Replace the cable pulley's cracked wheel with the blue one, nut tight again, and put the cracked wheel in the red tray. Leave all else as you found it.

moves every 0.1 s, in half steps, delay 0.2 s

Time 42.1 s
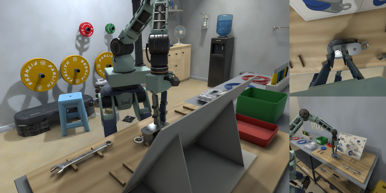C521 R512584417500600500428500430027e517468492

R500500500500520500500
hold
R500500500
R500500500499498502473
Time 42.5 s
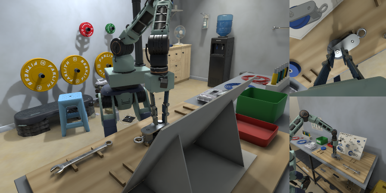C521 R512584417501600500407501464027e520470493

hold
R500500500500500500500
hold
hold
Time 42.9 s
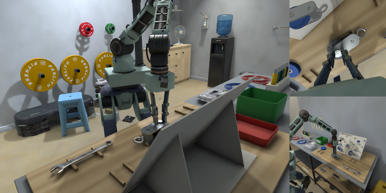C521 R512583417500600499407500464020e521470493

hold
R500500500500492500500
R500500500500454500500
R500500500500414500500
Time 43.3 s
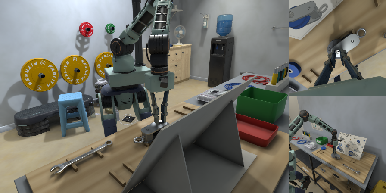C521 R512583417500600500407500464016e521470493

R500500500502396501500
R498500499500394500500
R498500499500394500500
R498500499500392500500
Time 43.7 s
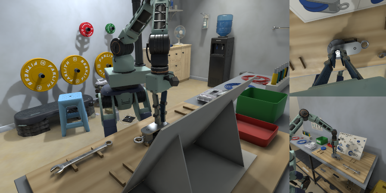C521 R512583417500600500440500420016e516467492

R498500499501394498500e473488490
R498500499501394498500
R498500499500394500500
R498500499500392500500
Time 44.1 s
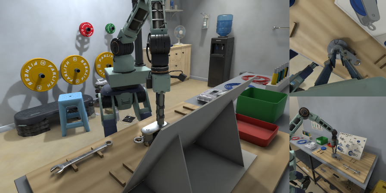C521 R512583417500600500517500401016e509464489

R498500499500392500500
R498500499500394500500
R500500500500394500500
R501500498500392500500
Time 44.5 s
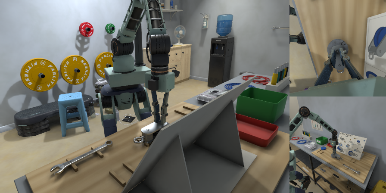C521 R512583417500600500584500445016e502461487

R501500498500392500500
R501500498500392500500
R501500498500392500500
R501500498500394500500
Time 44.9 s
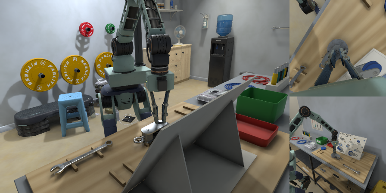C521 R512583417500600500597500524016e495460485

R501502498500392500500
R501502498500394500500
R501502498500394500500
R500502500500392500500
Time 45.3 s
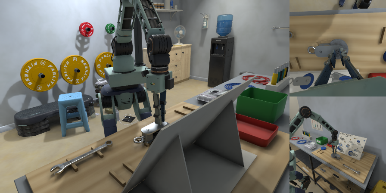C521 R512583417500600500548500588016e488459482

R500502500500394500500
R500502500500394500500
R500502500500394500500
R502502501500392500500
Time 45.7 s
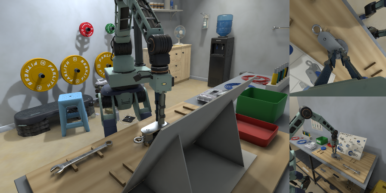C521 R512583417500600500468500595016e481460479

R502502501500394500500
R502502501500394500500
R500502500500394500500e475510490
R500502500502398501500
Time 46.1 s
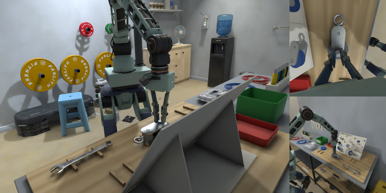C521 R512583417500600500409500542016e474461477

R500502500500424500500
R500502500500456500511
R500502500500480500500
hold
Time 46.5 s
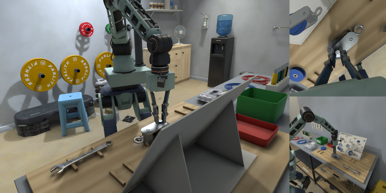C521 R513583417500600500404500472016e468463475

hold
R502500501500500500500
hold
hold
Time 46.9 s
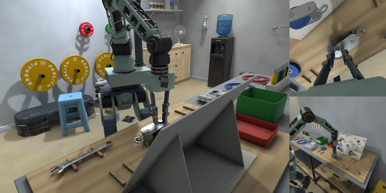C521 R512584417500600500407500463027e468464474

hold
R500500500500546500500
R500500500501592498500
R500498500500606500500
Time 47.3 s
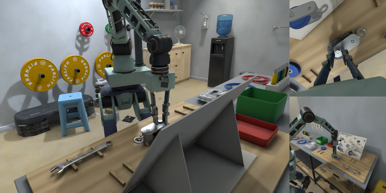C521 R513584417500600500406500467027e468463474

R498498499500606500500
R500500500500608500500
R500500500500606500500
R500500500500608500500
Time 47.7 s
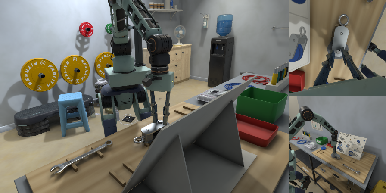C521 R513583417500600500411500546027e474461477

R500500500500606500500
R500500500500606500500
R500500500500608500500
R500500500500606500500
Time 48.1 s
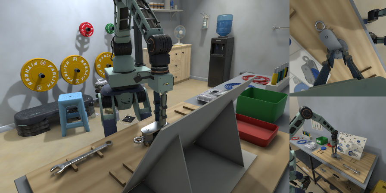C521 R513584417500600500473500596027e480460479

R500500500500606500500
R500500500500608500500
R500500500500606500500
R500500500500606500500
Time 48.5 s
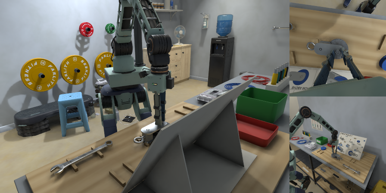C521 R513583417500600500552500585027e487459482

R499500502500608500500
R499500502500606500500
R500500500500606500500e539506511
R500500500500608500500
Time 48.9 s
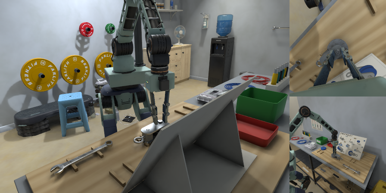C521 R512583417500600500598500520027e494459484

R500500500500606500500
R498500499500606500500
R500500500500606500500
R500500500500606500500
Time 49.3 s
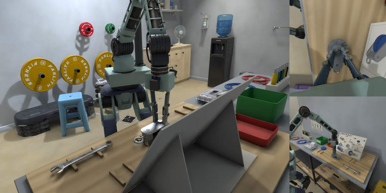C521 R512583417500600500581500442027e501461487

R500500500500606500500
R500500500500608500500
R500502500500608500500
R500500500500606500500
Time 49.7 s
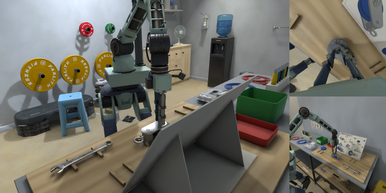C521 R512583417500600500513500401027e508463489

R500500500500606500500
R500500500500608500500
R500500500500600500500e535524510
R500500500500576500500
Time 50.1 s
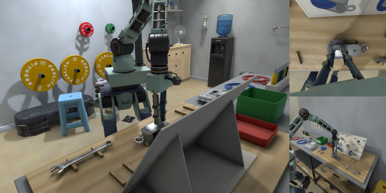C521 R512583417500600500436500423027e515466491

R500502500500544500500
R498500499500520500500
R500500500
hold
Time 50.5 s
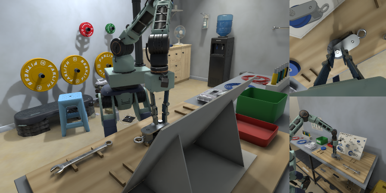C521 R512583417501600500407500463027e520470493

R500500500502498501473
R500500500
R500500500500500500500
hold
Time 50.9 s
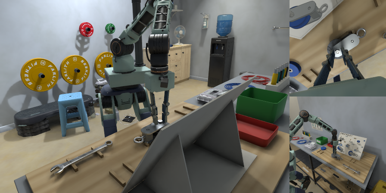C521 R512583417500600500407500463025e521471493

hold
hold
R500500500500492500500
R500500500500454500500
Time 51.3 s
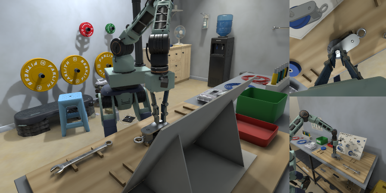C521 R512583417500600500407500463016e521471493

R500500500500414500500
R500500500500398500500
R500500500500394500500
R500500500498394499500
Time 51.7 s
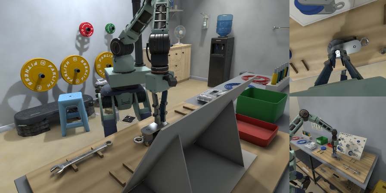C521 R512583417500600500432500426016e518469492

R500500500501392498500
R500500500501394498500
R500500500501394498500
R500500500500394500500
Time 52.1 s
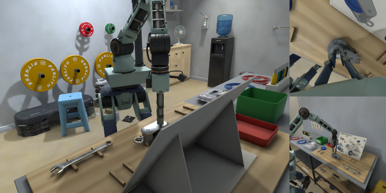C521 R512583417500600500507500400016e511464490

R500500500500394500500
R500500500501392498500
R500500500501392498500
R500500500500392500500
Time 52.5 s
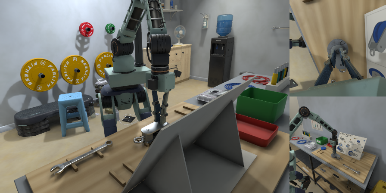C521 R512583417500600500578500437016e503461488

R500500500500394500500
R500500500500394500500e475496490
R500500500500394500500
R500500500502394501500
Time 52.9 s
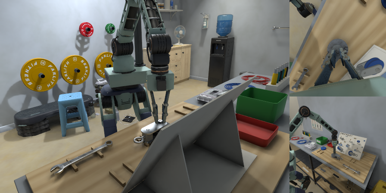C521 R512583417500600500599500515016e496460485

R500500500502392501500
R500500500500392500500
R500500500500394500500
R500500500500394500500
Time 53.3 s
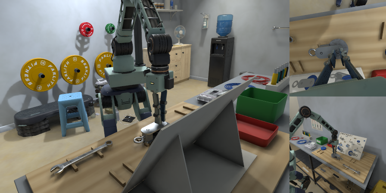C521 R512583417500600500556500583016e490459483

R500500500500394500500
R500500500500394500500
R500500500500392500500
R500500500500392500500
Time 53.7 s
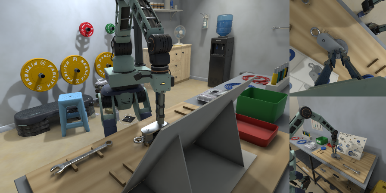C521 R512583417500600500479500598016e483459480

R500500500502392501500
R502500501502392501500
R502500501500392500500
R502500501501394498500
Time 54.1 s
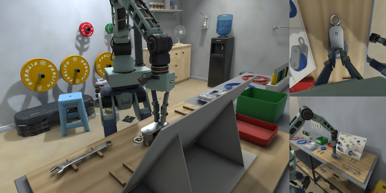C521 R512583417500600500414500551016e476460478

R500500500500398500500
R500500500500424500500
R501502498500456500511
R501502498500480500500
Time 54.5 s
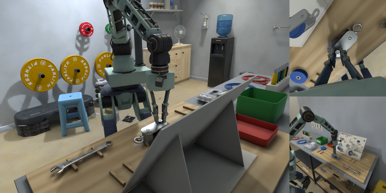C521 R513583417500600499403500476016e469463475

hold
R499500502
hold
hold
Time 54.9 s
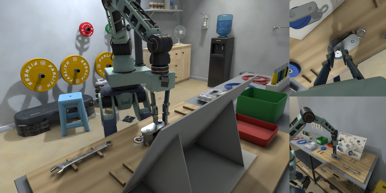C521 R513583417500600500407500463027e467464474

hold
R500500500501546498500
R500500500501592498500
R502498501500606500500e539488514
R500498500500606500500
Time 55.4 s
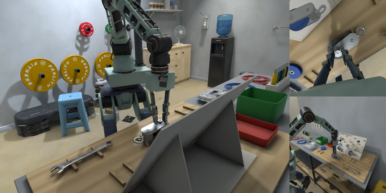C521 R512583417500600500403500477027e468463474

R500500500500606500500
R498500499500606500500
R501500498500606500500
R500500500500608500500
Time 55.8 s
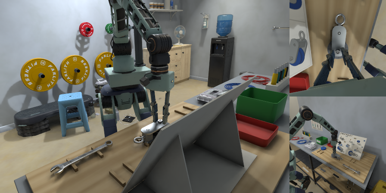C521 R512583417500600500417500555027e475461477

R500500500500606500500
R500500500500606500500
R500500500500606500500
R500500500500606500500
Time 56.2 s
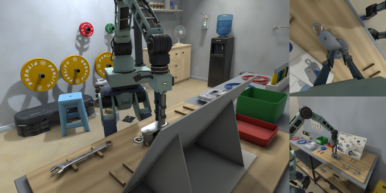C521 R512583417500600500484500599027e482459480

R499500502500606500500
R500500500500608500500
R500498500500606500500
R500500500500606500500
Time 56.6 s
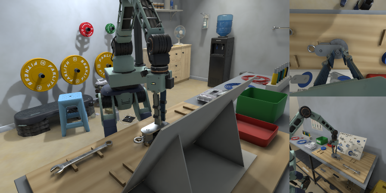C521 R512583417500600500561500579027e489459483

R499500502500608500500e538506512
R500500500500606500500
R500500500500606500500
R500500500500606500500
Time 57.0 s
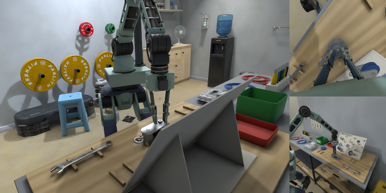C521 R512583417500600500600500509027e496460485

R500502500500608500500
R500500500500608500500
R500500500500606500500
R500500500500606500500
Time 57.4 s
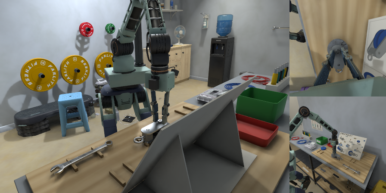C521 R512583417500600500575500433027e503461488

R500500500500606500500
R498500499500606500500
R500502500500608500500
R500500500500608500500
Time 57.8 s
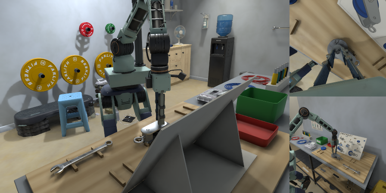C521 R512583417500600500503500400027e510464490

R499500502500606500500e539522511
R499500502500600500500
R500502500499574502500
R500500500502544501500
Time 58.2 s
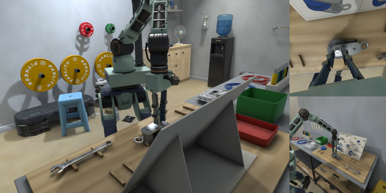C521 R512583417501600500428500430027e517468492

R500500500500520500500
R500500500500506500500
R500500500
R500500500500498500473
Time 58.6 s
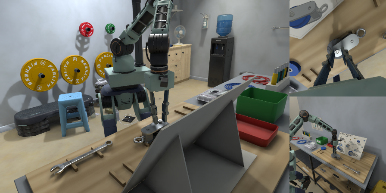C521 R512583417500600500407500463027e521470493

R500500500
R500500500500500500500
hold
hold
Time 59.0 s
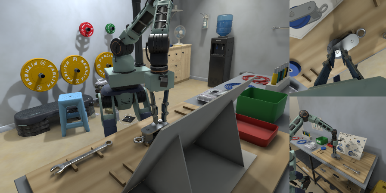C521 R512583417500600500407500463019e521470493

hold
R498500499500492500500
R498500499500454500500
R498500499500414500500
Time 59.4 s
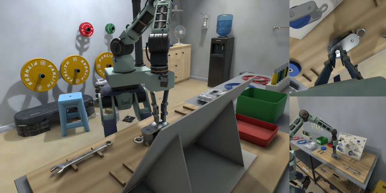C521 R512583417500600500407500463016e521470493

R498500499500396500500
R500500500500394500500
R500500500500394500500
R500500500500394500500
